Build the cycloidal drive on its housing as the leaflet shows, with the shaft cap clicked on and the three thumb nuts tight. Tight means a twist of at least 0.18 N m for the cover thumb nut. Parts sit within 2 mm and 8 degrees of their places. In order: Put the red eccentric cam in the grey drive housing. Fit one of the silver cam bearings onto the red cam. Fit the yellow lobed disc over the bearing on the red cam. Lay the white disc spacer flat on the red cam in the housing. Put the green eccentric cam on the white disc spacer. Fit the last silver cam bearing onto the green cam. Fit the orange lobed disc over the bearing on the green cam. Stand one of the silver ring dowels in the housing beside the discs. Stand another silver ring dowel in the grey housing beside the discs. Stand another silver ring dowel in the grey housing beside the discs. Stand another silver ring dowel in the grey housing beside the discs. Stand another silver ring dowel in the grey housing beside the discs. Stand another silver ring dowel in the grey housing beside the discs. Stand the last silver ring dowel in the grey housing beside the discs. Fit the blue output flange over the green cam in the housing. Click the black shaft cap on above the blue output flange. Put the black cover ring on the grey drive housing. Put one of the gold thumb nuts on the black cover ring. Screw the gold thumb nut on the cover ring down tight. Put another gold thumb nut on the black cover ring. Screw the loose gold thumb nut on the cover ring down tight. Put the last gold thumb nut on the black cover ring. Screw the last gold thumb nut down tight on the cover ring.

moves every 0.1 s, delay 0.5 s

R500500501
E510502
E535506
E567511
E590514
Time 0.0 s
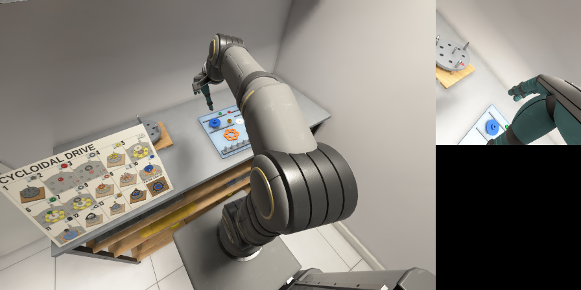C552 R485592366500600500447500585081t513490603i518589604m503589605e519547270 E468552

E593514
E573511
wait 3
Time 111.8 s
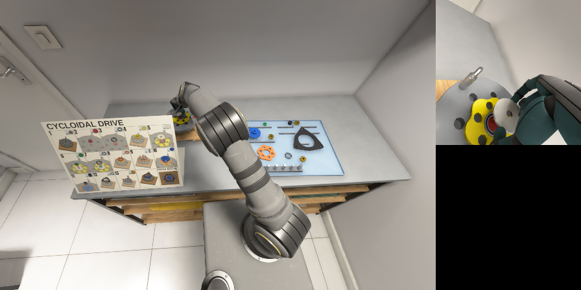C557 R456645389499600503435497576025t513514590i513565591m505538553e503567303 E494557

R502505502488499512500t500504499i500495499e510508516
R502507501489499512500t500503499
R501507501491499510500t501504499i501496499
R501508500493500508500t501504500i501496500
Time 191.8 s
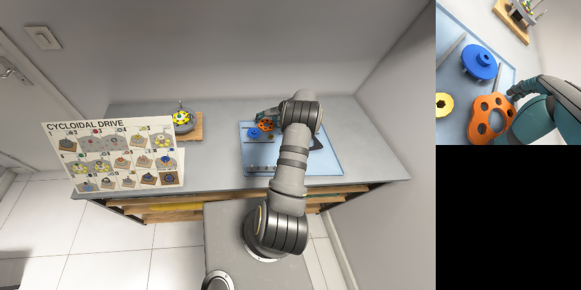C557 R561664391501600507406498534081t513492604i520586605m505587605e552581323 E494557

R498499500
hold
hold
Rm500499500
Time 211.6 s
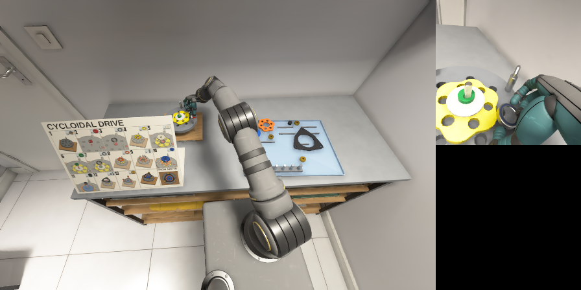C557 R465653399470591471442506581023t514515591i513564591m505537563e513583321 E494557

Rt500503498i500497498m500500497
Ri500498499
Rt500505499i500496499m500500497
Rt500502500i500497500m500500497
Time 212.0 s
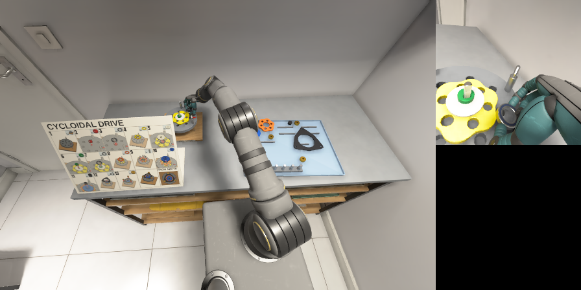C557 R465653399470591471442506581018t514518591i514559592m505537563e513583321 E494557

Rt500501500i500498500
Rm500500497
R501499500t500502499i500497500
hold
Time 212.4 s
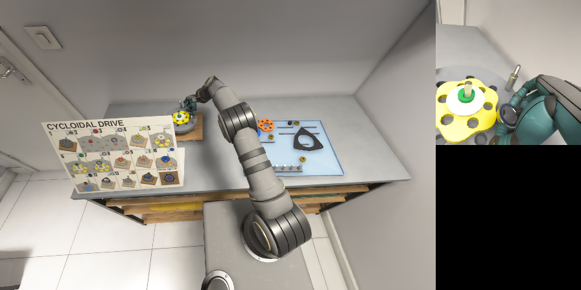C557 R465654399470591471442506581017t514518590i514559590m505537560e513583321 E494557

R501497500t500503499
R500497501t500501500
R500495501e497500498
R500494500m500500501e497499498
R501494500e497498497
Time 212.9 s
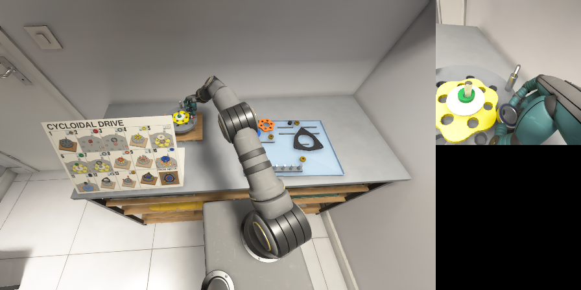C557 R465653399470591471442506581017t514519590i514559591m505537556e513583321 E494557

R501493500
R501494500
R501494500
hold
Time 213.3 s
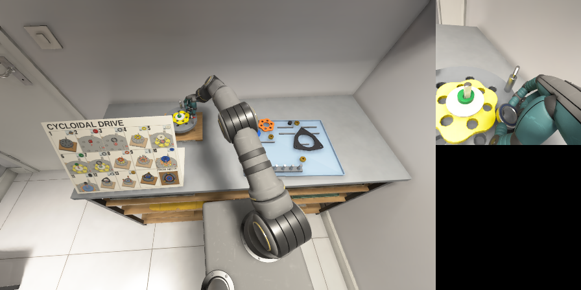C557 R465653399470591471442506581017t514519591i514559592m505537556e513583321 E494557

hold
hold
hold
R500495500
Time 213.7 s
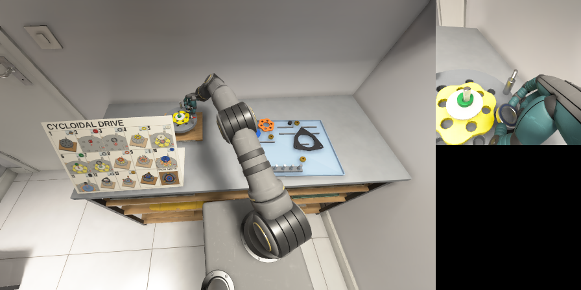C557 R465651399470591471442506581017t514519591i514559592m505537557e512582321 E494557

R500490500
R500482500
R500477499501500500500
R498474496503501500500
R494476491505503499500
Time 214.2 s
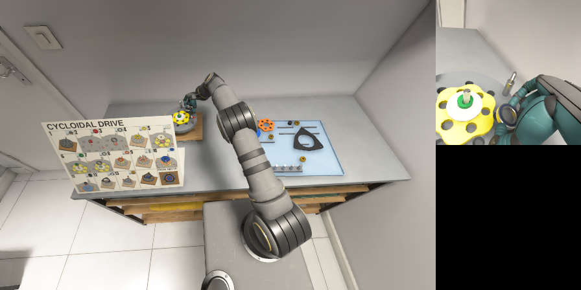C557 R465650399470591471442506581017t514519591i514559592m505537557e512582320 E494557

R489483487507505497500
R486492484509506496500
R485499484509506496500
R486502484509506496500
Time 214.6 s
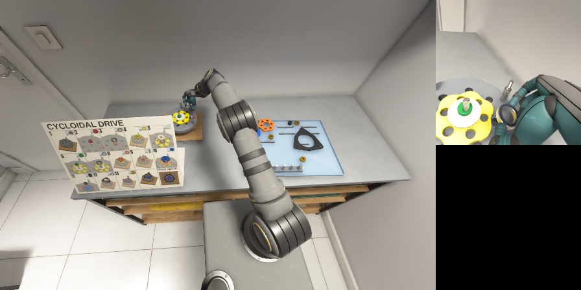C557 R465645399470591472442506581017t514519591i514559592m505537557e513580320 E494557

R487503486508505496500
R489502488507505497500
R491502490506504497500
R493501492504503498500
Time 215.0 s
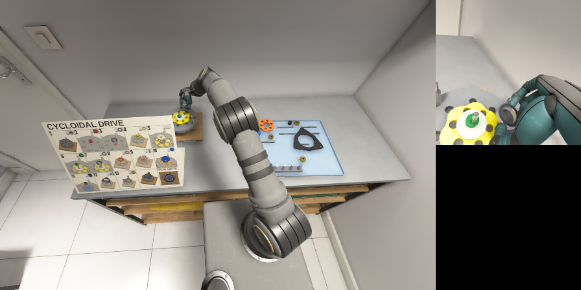C557 R461640395471594481446501584017t514519591i514559592m505537557e511572313 E494557

R495501494503502498500
R497501496502502499500
R499500498
hold
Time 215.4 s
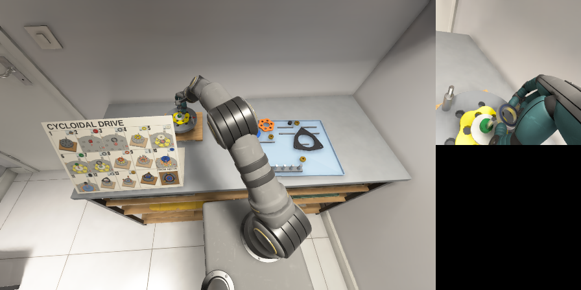C557 R457641392474596491451495587017t514519591i514559592m505537557e508567307 E494557

hold
hold
R500504500500499502500
R500508500500499504500
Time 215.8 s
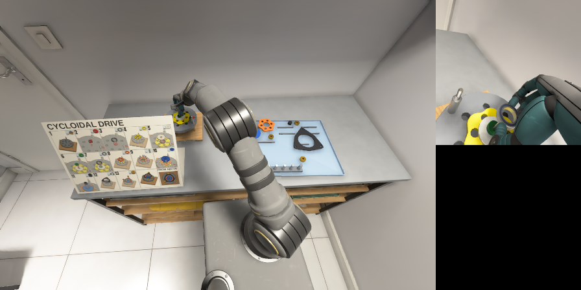C557 R455642390476597495453493588017t514519591i514559592m505537557e507565304 E494557

R501512500499499505500
R501513501499500504500
R501513500
R501512500500500502500
R501511500
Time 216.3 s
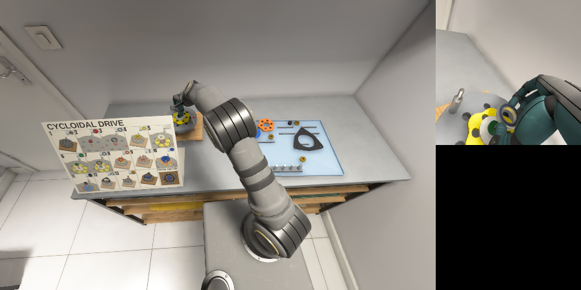C557 R455642389476597495454493588017t514519591i514559592m505537557e506565304 E494557

R501509500
R501508500
R501506500
R501505500
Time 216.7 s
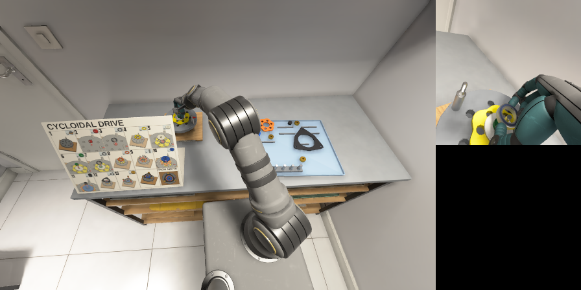C557 R455646389471596494453491588017t514519591i514559592m505537557e509566307 E494557

hold
R501502500
hold
hold
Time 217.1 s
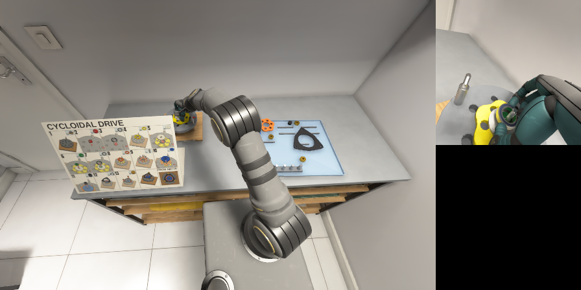C557 R455649389470595494453491588017t514519591i514559592m505537557e510567309 E494557

Ri501496498m500500499
R500501500t500502500i501495498
Rm500500498
Rt500503499m500500498
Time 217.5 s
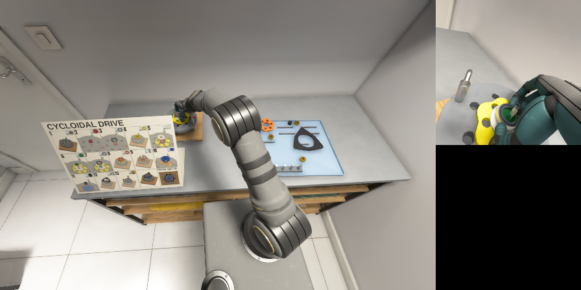C557 R454653389470595495454491588017t514519591i514559592m505537557e509571308 E494557

R501500500m500500498
Rm500501498
hold
hold
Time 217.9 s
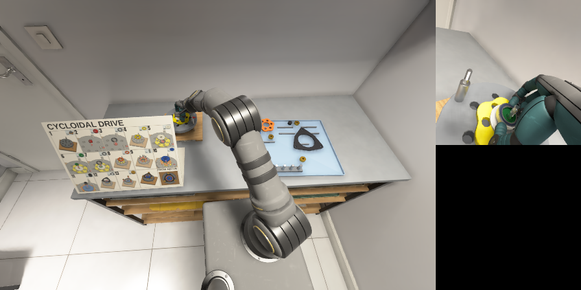C557 R455654389470595494454491588017t515519590i514559591m505537556e509571308 E494557

hold
hold
hold
hold
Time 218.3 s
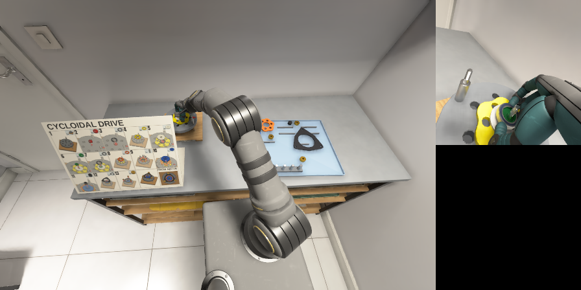C557 R455654388470595494454491588017t515519590i514559591m505537554e509571308 E494557

hold
Rt499501500i500497499
Rt500501500i500499500
Rt500499500i500501500
Rt500498500i500501500
Rt500497500i500502500
Rt500496500i500502499
Rt499496500i500503499
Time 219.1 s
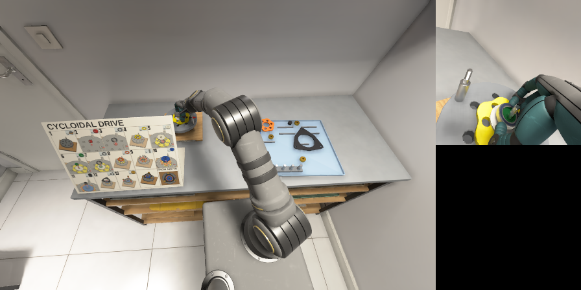C557 R455650389470595494453491588017t515519590i514559591m505538553e510568309 E494557

Rt499496500i500502500
R500498500
R500496500
R500492500
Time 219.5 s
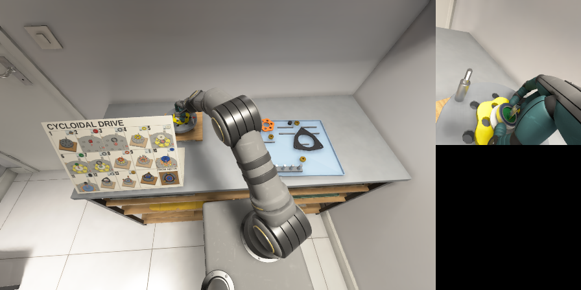C557 R455651389470595494453491588020t515517590i514561592m505538553e510568309 E494557

R500485501t500501500m500499502
R501479501501500498500m500499505
R501474501501500494500m500498506
R501474499502499489500m500499506
R501475499503499484500t499500500m500500504
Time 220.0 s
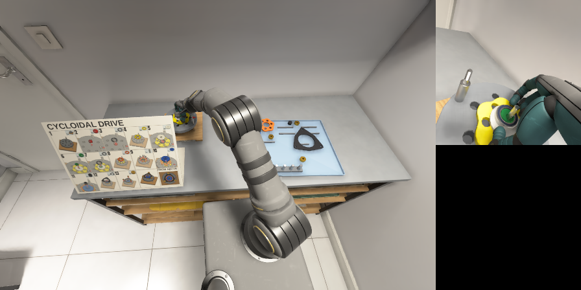C557 R455650389470595494453491588025t514513590i514564591m505538553e510567309 E494557

R502478500504498483500m500500503
R502482500504499483500
R503486500503499486500m500500501
R502489500502499489500
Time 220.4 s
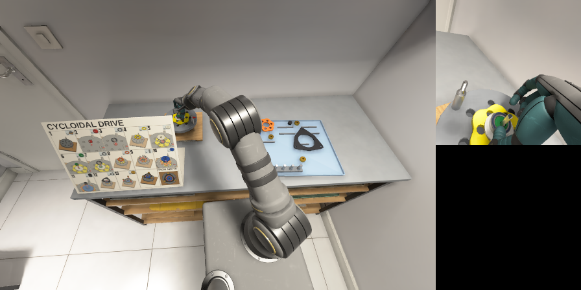C557 R455645389472596495453491588024t514514590i514564591m505537557e509566306 E494557

R502493500501499492500
hold
hold
hold
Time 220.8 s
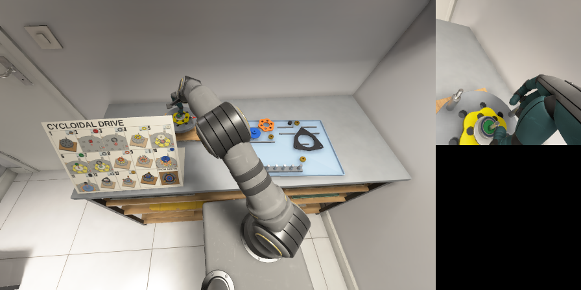C557 R456638389489599498451496587023t513514590i514564591m505536562e502565300 E494557

hold
Rt500500501i499501501m500500501
Rt501497506i500506507m500501508
Rt501489513i502515513m499509527
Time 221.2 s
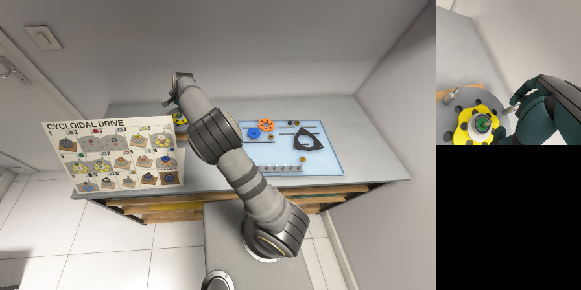C557 R456635389500600500449500586023t513514590i514564591m505536562e499566298 E494557

Rt501480512i505521511m499534539
Rt500479507i504516506m500545534
Ri505507501m501543517
Rt499493499i503504499m501526503
Rm501512499
hold
